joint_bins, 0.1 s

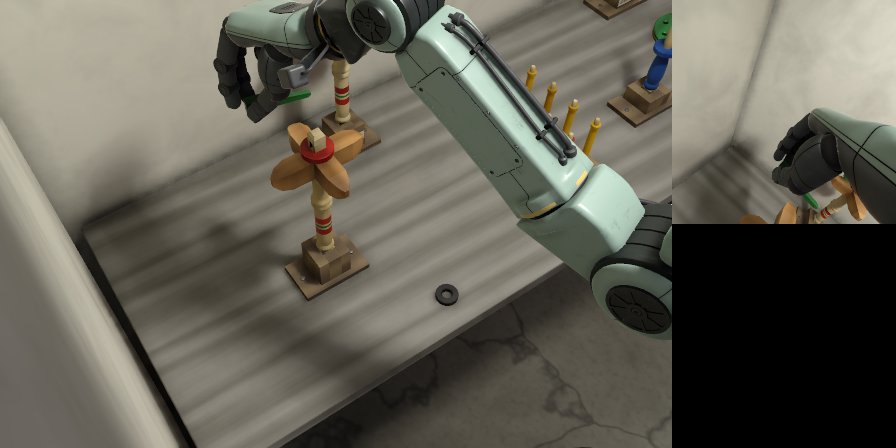R joints -18 11 114 2 -75 13, 631 220 334, 17 24 -96, 97 14 21, 9, tips 20 42 148, 30 69 150, 8 70 150, -13 49 75. Torso joints 777. Camera 52 462 925, 51 -31 -81, -56 -83 -4

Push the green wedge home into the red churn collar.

123 127 127 132 128 126 12 128 128 128 128 128 128 128 128 128 128 128 128 128
